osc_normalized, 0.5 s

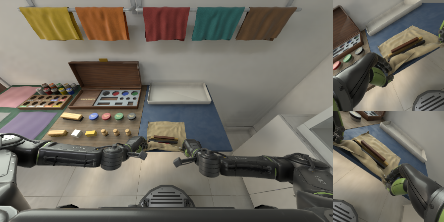R 323 -97 818, 4 11 -99, 99 9 5, 0, tips 16 45 122, 21 59 125, 5 54 124, -13 53 122, -28 55 109. L 334 118 823, 0 -24 -97, -100 9 -2, 11, tips 15 -35 124, 21 -61 125, 4 -61 125, -13 -62 122, -28 -61 109. Base. Head 0 49. Camera 100 0 1405, 66 0 -75, 0 -100 0

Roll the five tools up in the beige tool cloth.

[0.000, 0.000, 0.000, 0.000, 0.000, 0.000, 1.00, 0.000, 0.000, 0.000, 0.000, 0.000, 0.000, 0.000, 0.000, 0.000, 0.000, 0.000, 0.000, 0.000, 0.000, 0.000, 0.001, 0.007, 0.003, 0.000, 0.000, 0.000, 0.57, 0.002, 0.006, -0.003, 0.000, 0.000, 0.000, 0.000, 0.000, 0.000, 0.000, 0.000, 0.000, 0.000, -0.031, 0.000, 0.000, 0.000, 0.000, 0.000, 0.000]
